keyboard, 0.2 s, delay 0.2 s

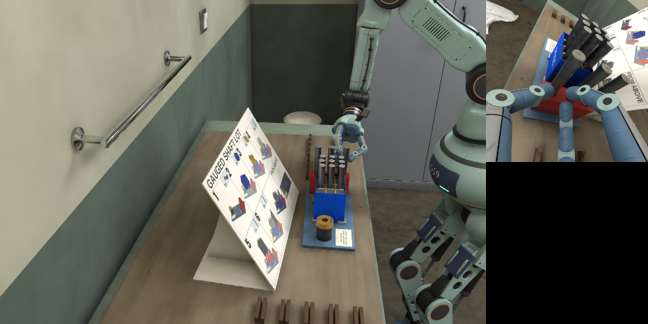R 268 626 1182, -34 40 -85, -93 -5 35, 16, tips 0 -27 144, 10 1 146, -10 5 144. Base. Camera 750, -1 47 88, 100 3 0

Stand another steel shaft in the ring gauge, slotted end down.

> a22 f4 w20 i11 e7 l1 z17 thumb 0 3 1 index 1 2 0 middle -1 1 1
